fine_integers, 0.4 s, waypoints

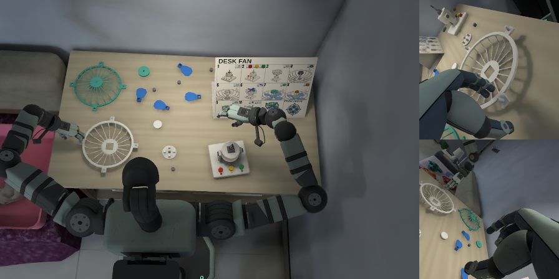R 440 -238 310, 13 36 -92, 33 86 39, 35, tips 12 7 105, 13 72 105, 5 37 63, -9 33 56. L 441 376 80, 1 7 -100, 4 100 7, 51, tips 13 -8 105, 20 -71 106, 5 -71 106, -8 -34 56. Base. Camera -136 -117 1580, 37 -4 -93, 1 -100 5
44002,-23789,30966,5493,29651,5962,3488,1233,676,10472,1256,7161,10507,535,3688,6252,-872,3341,5579,44085,37605,8042,625,31300,1162,5054,1284,-780,10496,1985,-7068,10557,541,-7120,10572,-841,-3364,5594,0,0,0

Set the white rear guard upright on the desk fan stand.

43998,-23805,30968,5515,29715,5825,3484,1239,740,10460,1265,7235,10572,535,3689,6262,-874,3387,5544,44314,35207,4642,773,31307,1132,4514,1284,-1080,10496,1985,-6670,10557,541,-6622,10572,-823,-3361,5557,-10,49,4
